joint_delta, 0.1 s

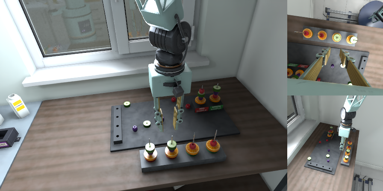R joints 21 43 113 0 24 -53, 690 -248 136, 0 0 -100, -53 85 0, 44. Torso joints 234. Base. Camera 218 -412 659, 69 38 -61, 43 -90 -7

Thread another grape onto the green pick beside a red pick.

R470525460502513529491 B500500500
